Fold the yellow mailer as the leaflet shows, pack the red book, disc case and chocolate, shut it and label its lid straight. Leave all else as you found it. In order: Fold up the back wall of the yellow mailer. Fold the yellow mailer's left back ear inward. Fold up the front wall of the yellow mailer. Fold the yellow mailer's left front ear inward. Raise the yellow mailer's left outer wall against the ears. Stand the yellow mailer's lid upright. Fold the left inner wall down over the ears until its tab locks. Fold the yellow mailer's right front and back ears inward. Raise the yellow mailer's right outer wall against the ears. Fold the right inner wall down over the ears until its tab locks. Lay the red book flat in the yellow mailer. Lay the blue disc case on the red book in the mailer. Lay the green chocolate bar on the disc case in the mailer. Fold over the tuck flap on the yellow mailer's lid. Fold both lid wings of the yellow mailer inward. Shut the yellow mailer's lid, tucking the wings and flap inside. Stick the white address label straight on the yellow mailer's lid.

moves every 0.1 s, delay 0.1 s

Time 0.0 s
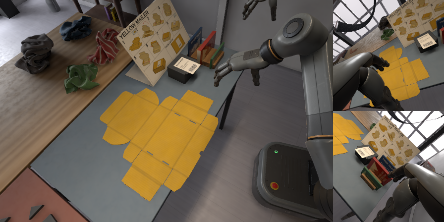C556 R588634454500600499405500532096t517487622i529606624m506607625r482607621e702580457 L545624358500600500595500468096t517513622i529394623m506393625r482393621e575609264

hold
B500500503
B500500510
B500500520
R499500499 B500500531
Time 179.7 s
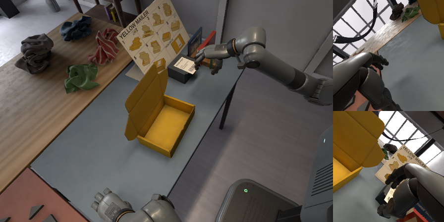C556 R525654401477597510410475537053t517512624i527582625m506582624r484583621e631662368 L443668274487599508584515447096t517517620i530390621m506389623r482389619e532662204

B545500491
B541500492
B529500494
B512500497
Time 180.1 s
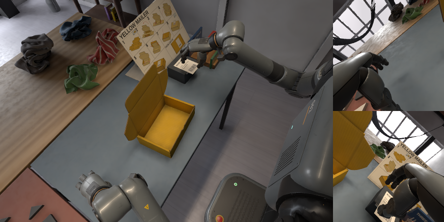C556 R511656415478597510411476539053t517512624i527582625m506582624r484583621e618662377 L426670289489599507583513445096t517517620i530390621m506389623r482389619e516662215

hold
hold
L501500499
hold
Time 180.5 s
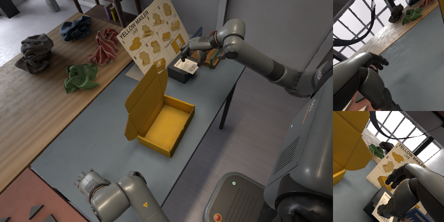C556 R512654414477597510411475539053t517512624i527582625m506582624r484583621e616662378 L427668289488599508582514445096t517517620i530390621m506389623r482389619e513662217

hold
hold
hold
hold
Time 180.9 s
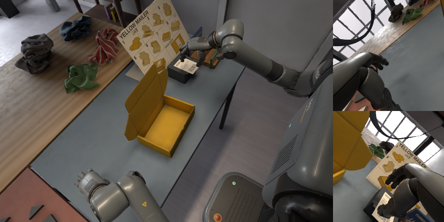C556 R511655415478597510411476539053t517512624i527582625m506582624r484583621e616662378 L426669289488599508582514445096t517517620i530390621m506389623r482389619e513662217

hold
R512500520499502498500
R525499539498505496500
R530499547497506495500
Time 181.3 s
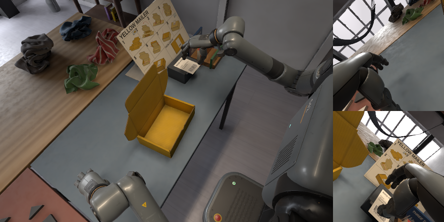C556 R515655420480597510412478541053t517512624i527582625m506582624r484583621e617661379 L426669289488599508582514445096t517517620i530390621m506389623r482389619e513662217

R530500547497505495500
R529499546498505496500
R529500545498506495500
R526503547498506495500
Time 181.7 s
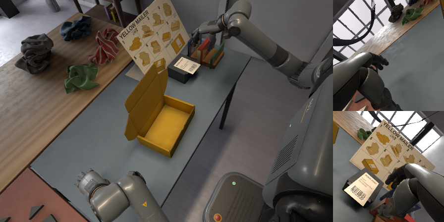C556 R528655441487599507414486549053t517512624i527582625m506582624r484583621e620656385 L426669289488599508582514445096t517517620i530390621m506389623r482389619e513662217

R521507548498504497500
R511515549499503498500
R501521544
R498515526
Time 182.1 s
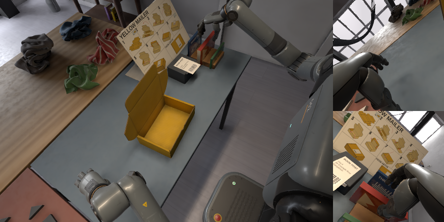C556 R535660462492600504416491554053t517512624i527582625m506582624r484583621e618650391 L427669289488599508582514445096t517517620i530390621m506389623r482389619e513662217

R499505508
hold
hold
hold
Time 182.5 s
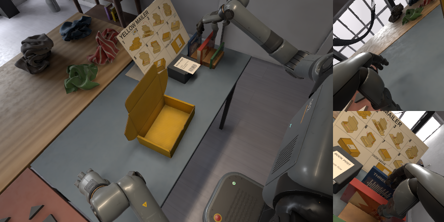C556 R534663467493600505417491554053t517512624i527582625m506582624r484583621e616649393 L426669289488599508582514445096t517517620i530390621m506389623r482389619e513662217

hold
R499501500
R499500499
hold
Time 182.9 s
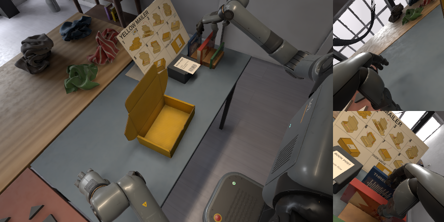C556 R534663467493600505417491554053t517512624i527582625m506582624r484583621e616649393 L426669289488599508582514445096t517517620i530390621m506389623r482389619e513662217

hold
hold
R501513500t500505500i500495500m500495501r500495500
R502525499
R502524499m500495500r500495500
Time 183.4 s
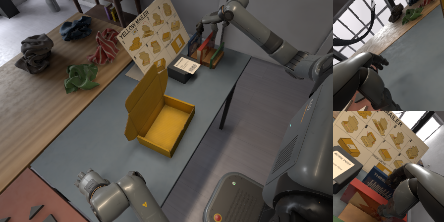C556 R534665466492600505417491554052t517512624i527581625m506581624r484582621e616650392 L426669289488599508582514445096t517517620i530390621m506389623r482389619e513662217

R501516500t500504500i499494500m500494500r500495500
R500508500t500504500i499494500m500494500r500495500
R500502500t500504500i499493500m500495500r500494500
Rt500504500i499493500m500494500r501494500
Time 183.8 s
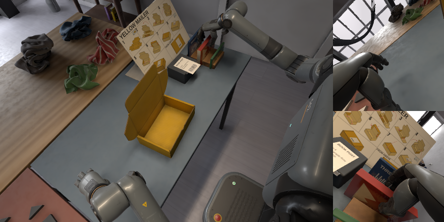C556 R535673466493600505417491554039t517518624i526573625m506573625r485575621e617652389 L426669289488599508582514445096t517517620i530390621m506389623r482389619e513662217

Rt500504500i499493500m500494500r501494500
Rt500504500i499493500m500494500r501494500
Rt500505500i499493500m500494500r501494500
Rt500505500i499492500m500494500r501494500
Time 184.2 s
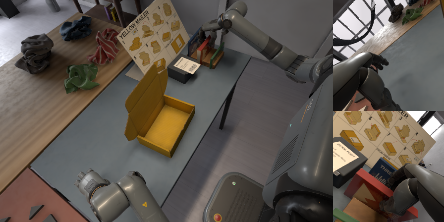C556 R535673466493600505417491554026t517523624i525565625m506566625r486568621e617652389 L426669289488599508582514445096t517517620i530390621m506389623r482389619e513662217

Rt500505500i499492499m500494500r501494500
Rt500502500i499492499m500494500r501494499
Rt500500499i500498499m500494500r501494499
Rt500501499m500496499r501494500
